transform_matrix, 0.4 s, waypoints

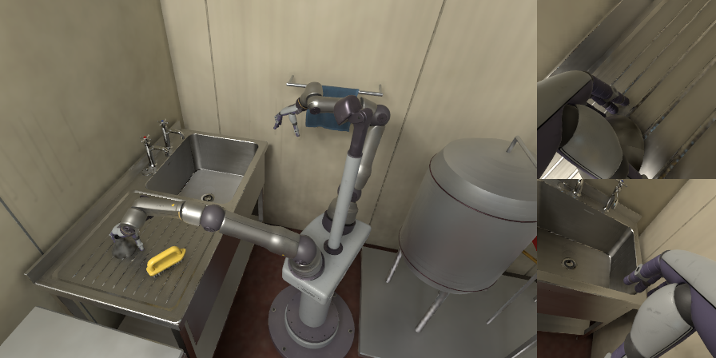R 394 -212 1185, 0 0 -100, 100 0 0, 106, tips 16 -12 136, 28 115 137, 6 116 138, -18 116 134. L 652 572 909, 1 0 -100, -99 -10 -1, 106, tips 17 12 136, 28 -115 137, 5 -115 138, -17 -113 135. Camera -304 881 1953, 46 -62 -64, -80 -60 1
right matrix: 0.000 1.000 0.000 0.394 1.000 0.000 0.000 -0.212 0.000 0.000 -1.000 1.185; gripper: 0.106; thumb: 0.016 -0.012 0.136; index: 0.028 0.115 0.137; middle: 0.006 0.116 0.138; ring: -0.018 0.116 0.134
left matrix: 0.103 -0.995 0.013 0.652 -0.995 -0.103 0.001 0.572 0.000 -0.013 -1.000 0.909; gripper: 0.106; thumb: 0.017 0.012 0.136; index: 0.028 -0.115 0.137; middle: 0.005 -0.115 0.138; ring: -0.017 -0.113 0.135

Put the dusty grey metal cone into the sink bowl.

right matrix: 0.000 1.000 0.000 0.395 1.000 0.000 0.000 -0.212 0.000 0.000 -1.000 1.186
left matrix: 0.104 -0.994 0.013 0.652 -0.995 -0.104 0.001 0.580 0.001 -0.013 -1.000 0.912; middle: 0.005 -0.114 0.139; ring: -0.017 -0.116 0.134
